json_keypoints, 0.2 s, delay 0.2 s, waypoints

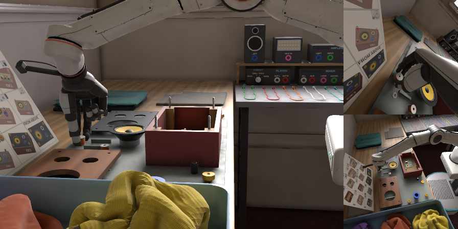R 827 29 35, 0 0 -100, 24 -97 0, 26, tips 22 43 177, 34 91 178, 9 90 178, -14 57 93, -30 56 84. Base. Camera 257 999 347, 29 -93 -23, -96 -29 -2
{"arm": {"points": [826.6, 29.2, 155.3, 821.3, 51.2, 35.3, 832.4, 6.7, 35.4], "thumb": [21.7, 43.2, 177.0], "index": [34.1, 90.5, 178.0], "middle": [8.6, 90.2, 177.9], "ring": [-13.7, 57.1, 93.4], "little": [-30.1, 55.6, 84.4]}, "base": [0.0, 0.0, 0.000]}

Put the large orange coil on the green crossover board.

{"arm": {"points": [827.1, 29.1, 155.7, 823.5, 43.1, 35.7, 830.5, 14.5, 35.8], "thumb": [22.5, 54.2, 174.5], "index": [33.1, 85.4, 177.4], "middle": [8.6, 85.3, 176.5], "ring": [-13.7, 57.1, 90.4], "little": [-30.1, 55.6, 81.4]}, "base": [-0.1, -0.3, 0.000]}
